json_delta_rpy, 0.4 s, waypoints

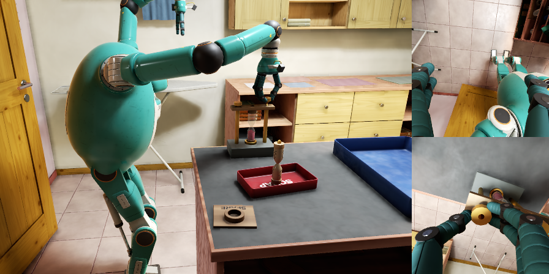R 546 -269 1082, 0 0 -100, -95 -30 0, 20, tips 0 -19 145, 12 17 147, -12 18 147. L 289 331 1297, 0 0 -100, 0 -100 0, 126, tips 0 75 145, 12 -74 147, -12 -74 147. Base. Camera 127 -1403 1355, 15 93 -34, 99 -17 -1

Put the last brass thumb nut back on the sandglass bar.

{"right": {"position": {"x": 2.1, "y": -2.4, "z": -2.4}, "rotation": {"roll": 0.0, "pitch": 0.1, "yaw": 0.0}, "grip": 0.04, "thumb": {"thumb_x": 0.0, "thumb_y": 9.5, "thumb_z": -3.6}, "index": {"index_x": 0.0, "index_y": -5.4, "index_z": -2.0}, "middle": {"middle_x": 0.0, "middle_y": -8.4, "middle_z": -3.0}}, "left": {"position": {"x": -0.3, "y": -0.4, "z": 0.1}}, "base": {"forward": -0.1, "left": 0.0, "turn_left": 0.0}}
